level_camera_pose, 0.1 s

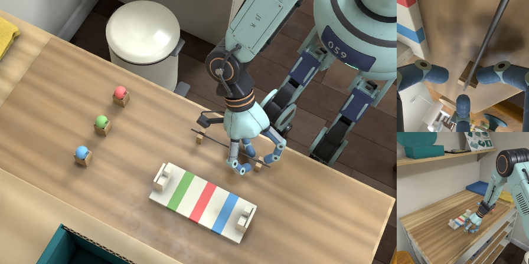R 183 1133 420, 29 79 -53, 70 20 69, 37, tips 0 -27 132, 22 13 132, -22 13 132. Camera 1178, 5 92 40, 100 -5 0
R546783355529579447570520569037t500500500i500500500m500500500

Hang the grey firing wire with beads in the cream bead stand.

R545784352529579447570520569037
